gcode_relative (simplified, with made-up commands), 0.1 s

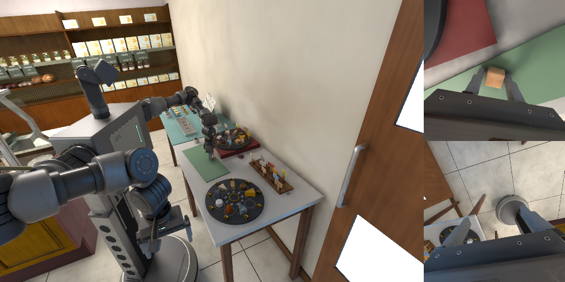R 410 -359 1142, 0 0 -100, -88 -47 0, 110. L 392 443 883, 0 0 -100, -5 -100 0, 45. Base. Camera 628 -663 1667, -17 85 -50, 99 14 -9

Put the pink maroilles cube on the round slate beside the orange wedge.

T2 G91 G1 X0.0 Y0.0 Z-0.4 A0.0 B0.0 C0.0 S42.3
